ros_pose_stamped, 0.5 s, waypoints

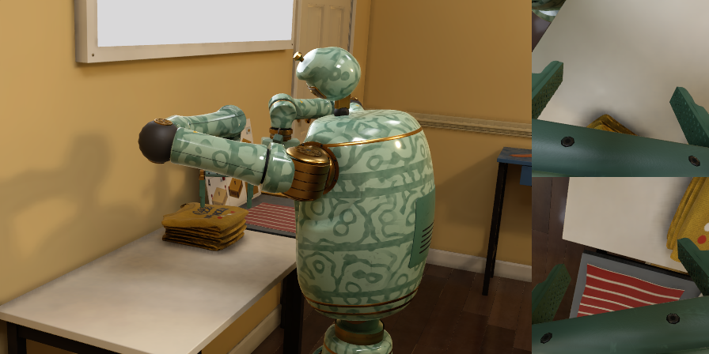R 361 -239 212, 1 0 -100, 84 54 1, 108. L 358 82 211, 0 1 -100, 85 53 0, 109. Base. Camera -459 1536 685, 42 -87 -23, -89 -45 4
right_pose: {position: {x: 0.3610, y: -0.2394, z: 0.2124}, orientation: {x: 0.479, y: 0.878, z: 0.003, w: 0.002}}
right_gripper: {position: 0.1084}
left_pose: {position: {x: 0.3577, y: 0.0821, z: 0.2112}, orientation: {x: -0.483, y: -0.876, z: -0.003, w: 0.003}}
left_gripper: {position: 0.1085}
base: {forward: 0.0000, left: 0.0000, turn_left: 0.000}

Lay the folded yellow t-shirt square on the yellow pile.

finished: true
